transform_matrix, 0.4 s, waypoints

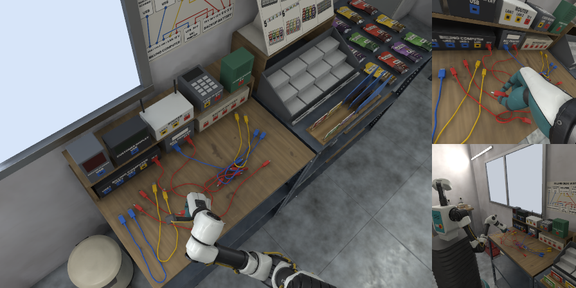R 400 -362 913, 27 10 -96, 34 -94 -1, 0, tips 15 36 124, 16 57 126, 7 45 63, -10 42 56, -22 41 51. Base. Camera 228 -53 1967, 14 -49 -86, -93 -35 5
matrix: 0.900 0.342 0.270 0.400 0.326 -0.940 0.103 -0.362 0.289 -0.005 -0.957 0.913; gripper: 0.000; thumb: 0.015 0.036 0.124; index: 0.016 0.057 0.126; middle: 0.007 0.045 0.063; ring: -0.010 0.042 0.056; little: -0.022 0.041 0.051
base: 0.000 0.000 0.000

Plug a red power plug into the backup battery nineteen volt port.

matrix: 0.959 -0.061 0.277 0.388 0.002 -0.975 -0.222 -0.513 0.284 0.213 -0.935 0.900; thumb: 0.018 0.062 0.112; index: 0.021 0.030 0.113; middle: 0.006 0.045 0.063; ring: -0.011 0.042 0.056
